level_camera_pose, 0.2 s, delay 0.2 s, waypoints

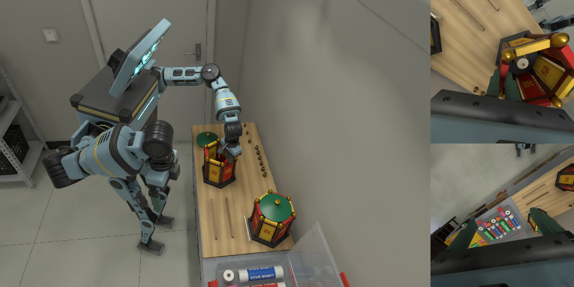R -116 680 467, 0 100 0, 25 0 97, 110. L 119 1063 920, 0 100 1, -60 -1 80, 12. Base. Camera 1273, 3 72 70, 100 -4 0
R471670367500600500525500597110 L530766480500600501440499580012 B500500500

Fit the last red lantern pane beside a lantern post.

R471670367500600500524500597110 L530768480500600500441500581000
